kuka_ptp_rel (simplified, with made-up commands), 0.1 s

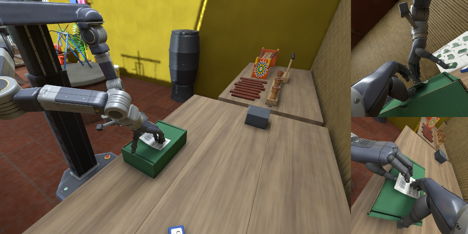R joints 14 72 -83 46 96 -62 -53, 601 -37 877, -1 -11 -99, 22 97 -11, 96, tips 15 -12 123, 21 106 124, 4 107 125, -12 107 121, -28 104 102. L joints 22 11 -72 74 -101 -53 118, 557 18 886, 89 -2 -46, -46 -8 -89, 24, tips 15 -27 124, 24 -66 125, 6 -66 125, -10 -40 66, -22 -39 60. Torso joints 598. Base. Camera 962 -415 1334, -43 73 -53, 85 52 1

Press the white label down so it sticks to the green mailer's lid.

L: PTP_REL {A1 1.36, A2 -1.17, A3 -0.50, A4 0.69, A5 -1.24, A6 0.54, A7 0.02}
